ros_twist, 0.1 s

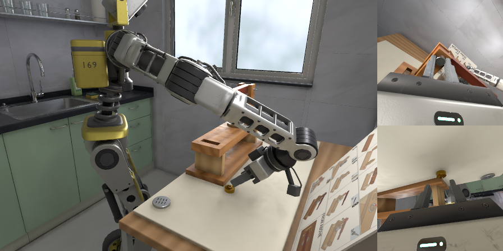R 321 -477 65, -32 62 -71, -87 -49 -4, 47. L 476 -140 261, 63 -78 -1, -70 -56 45, 23. Camera -14 -1004 421, 30 90 -31, 95 -31 1

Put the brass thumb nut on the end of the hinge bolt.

right_twist: {linear: {x: -0.002, y: 0.004, z: -0.013}, angular: {x: 0.00, y: 0.00, z: 0.00}}
right_gripper: {position: 0.047}
left_twist: {linear: {x: 0.000, y: 0.000, z: 0.000}, angular: {x: 0.00, y: 0.00, z: 0.00}}
left_gripper: {position: 0.000}
